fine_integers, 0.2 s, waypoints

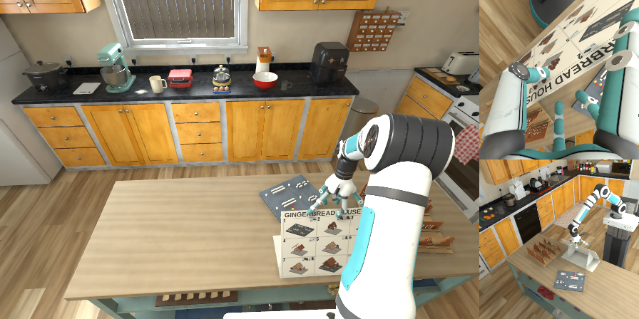R 538 -203 1133, -21 0 -98, 98 1 -21, 61, tips 0 -38 147, 112 -36 130, 23 31 147, -23 31 147, -112 -36 130. Base. Camera 26 183 1877, 73 -2 -68, -3 -100 0
53832,-20302,113280,-21026,-21136,2247,6148,0,-3831,14662,11191,-3643,13007,2299,3145,14668,-2295,3148,14668,-11193,-3641,13006,0,0,0

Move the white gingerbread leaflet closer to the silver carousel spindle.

52872,-20167,111487,-21266,-21010,2121,6198,0,-3885,14677,11336,-3691,12941,2284,3124,14633,-2281,3126,14633,-11337,-3688,12940,9,-19,5
